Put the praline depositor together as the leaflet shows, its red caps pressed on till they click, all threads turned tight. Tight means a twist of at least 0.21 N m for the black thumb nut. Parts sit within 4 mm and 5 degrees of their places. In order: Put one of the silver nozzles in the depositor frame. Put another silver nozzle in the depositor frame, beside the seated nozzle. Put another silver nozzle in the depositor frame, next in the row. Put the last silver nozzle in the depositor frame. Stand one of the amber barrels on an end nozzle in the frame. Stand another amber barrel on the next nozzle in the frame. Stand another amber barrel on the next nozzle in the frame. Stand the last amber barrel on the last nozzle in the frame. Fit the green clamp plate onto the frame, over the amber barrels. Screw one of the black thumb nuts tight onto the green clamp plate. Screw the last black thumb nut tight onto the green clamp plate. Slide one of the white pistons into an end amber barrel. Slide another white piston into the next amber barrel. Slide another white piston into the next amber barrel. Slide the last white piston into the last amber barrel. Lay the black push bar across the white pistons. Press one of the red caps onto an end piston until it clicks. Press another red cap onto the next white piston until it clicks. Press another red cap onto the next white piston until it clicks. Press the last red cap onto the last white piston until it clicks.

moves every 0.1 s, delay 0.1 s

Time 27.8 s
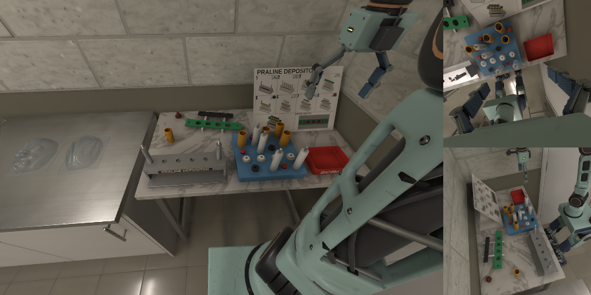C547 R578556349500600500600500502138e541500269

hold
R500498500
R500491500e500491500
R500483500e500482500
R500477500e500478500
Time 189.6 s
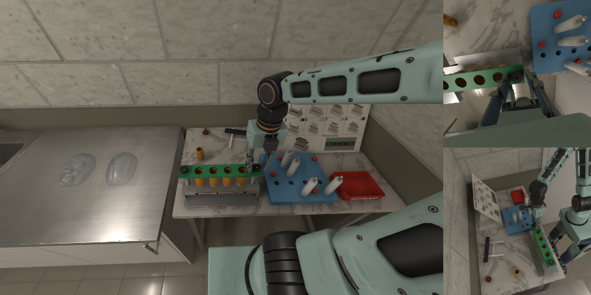C547 R531612333500600500597500525041e574509264

R511476507500490500500
R525477517500485500500
R536483526499479500500
R541491529499476500500
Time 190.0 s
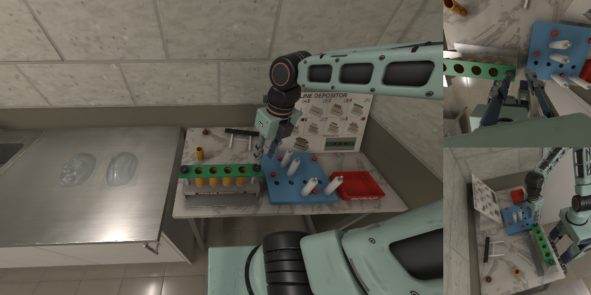C547 R541602340499600500589500546041e583514265

R542498529500475500500
R543502529501474500500
R542505528501475499500e525526517
R540508527501476499500e523526518
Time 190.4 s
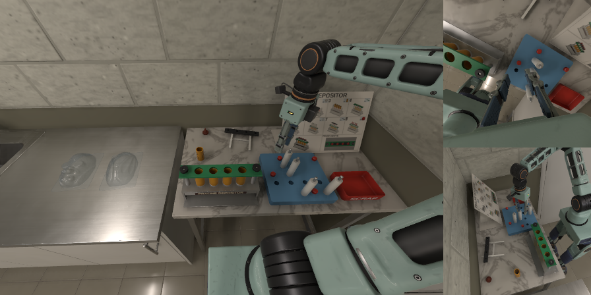C547 R560602352499600500565501576041e595525272

R534512524501479499500e518523516
R525516518501485499500e513519512
R515517511501491499500
R506516505
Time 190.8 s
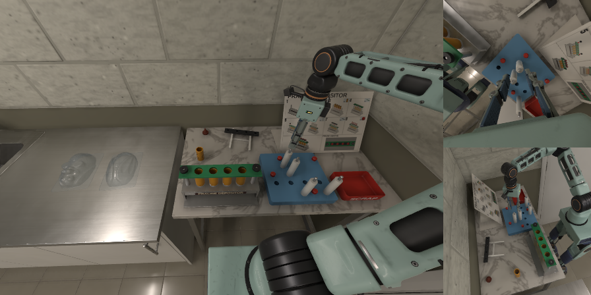C547 R571609360499600500544501590041e601534278

R501511501
hold
R500501499
R500500500
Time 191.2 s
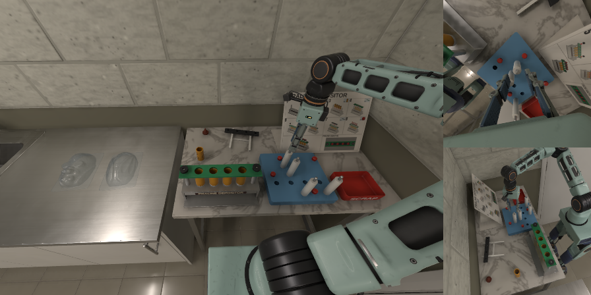C547 R572612360500600500544500590041e602535278

hold
R500507500500499500500
R500520500
R499528501
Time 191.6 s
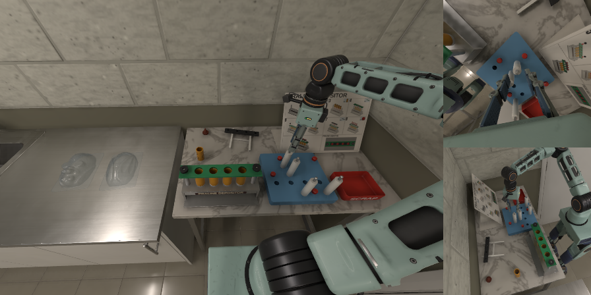C547 R572616360500600500543500590041e603536278

R499528500e506511506
R500523500e506511505
R500518500
R500511500
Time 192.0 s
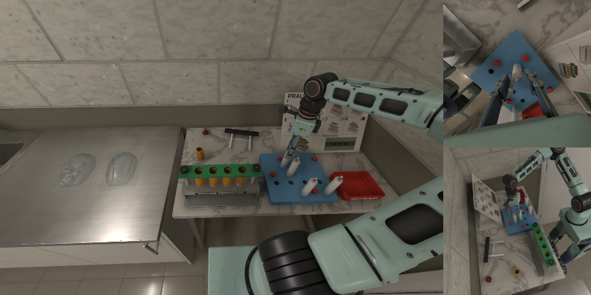C547 R572626360500600500543500590041e605540281

hold
hold
R500500500500500500479
hold
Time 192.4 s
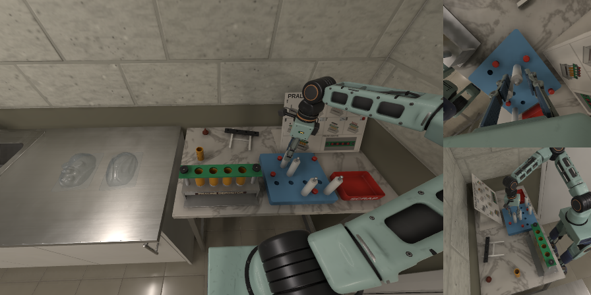C547 R572628360500600500543500590041e605540281

hold
hold
hold
hold
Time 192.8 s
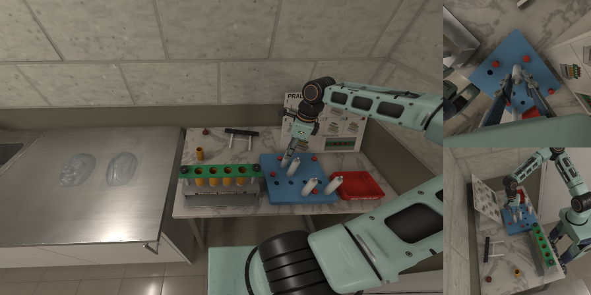C547 R572628360500600500543500590025e605540281

R500498500500500500492
R500487500
R498473499
R491461497500499500500e492486494
R483456494500497500500e490484495
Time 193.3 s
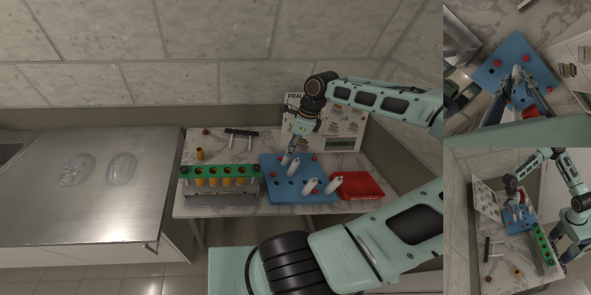C547 R571619360500600500543500590025e603536279

R474459491499496500500e487482497
R466464489499495500500e485483499
R459469488500494500500e485484501
R457474487500494500500e486486503
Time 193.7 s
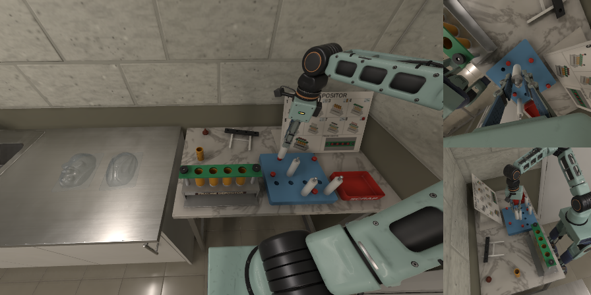C547 R558602356500600500537500593025e597528277

R455478485499493500500
R453481485499493501500
R451484485500493501500
R452487485500493501500
